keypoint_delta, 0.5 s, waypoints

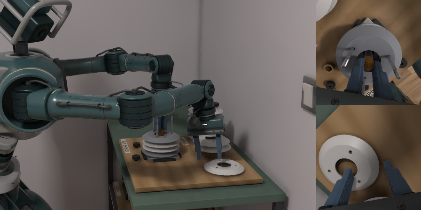R 161 523 1392, 14 99 -3, -96 14 22, 52. L 12 467 1503, 0 100 1, -76 0 -65, 16. Base. Camera 582, 0 25 97, 100 0 0

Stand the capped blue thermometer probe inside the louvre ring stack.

L500510500512500510488500490 B500500500
